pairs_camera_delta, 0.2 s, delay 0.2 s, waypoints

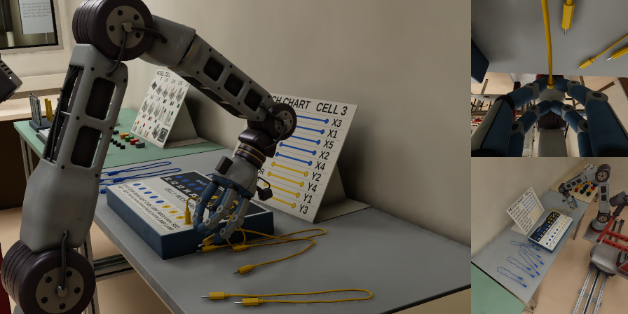R -53 139 1192, -50 85 -19, 56 15 -82, 9, tips 19 -10 147, 18 15 147, -18 7 146, -18 -5 146. Base. Camera 510, -6 -97 -23

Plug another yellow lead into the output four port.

position x=-3 y=-73 z=-4 rotation rx=+9.7 ry=+2.9 rz=-14.6 grip=-9 thumb thumb_x=+0 thumb_y=+5 thumb_z=-2 index index_x=+0 index_y=-8 index_z=-2 middle middle_x=+0 middle_y=-5 middle_z=-2 ring ring_x=+0 ring_y=+5 ring_z=-2 | base forward=+0 left=+0 turn_left=+0.0
